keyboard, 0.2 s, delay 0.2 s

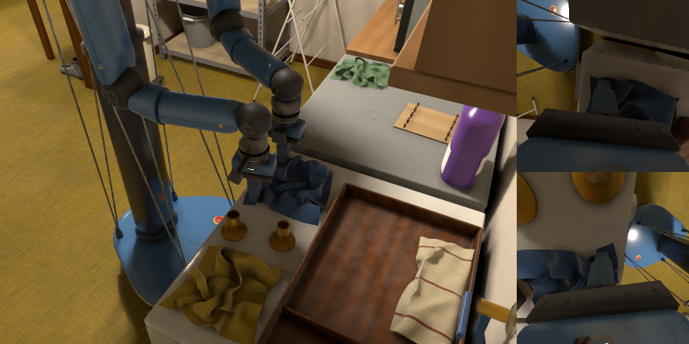R -8 746 742, 0 100 0, -96 0 28, 0. L 70 747 887, 0 100 0, 89 -1 -46, 0. Base. Camera 1610, 0 67 74, 100 0 0

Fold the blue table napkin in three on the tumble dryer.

R> a5 s2 e2 z4 L> a2 w4
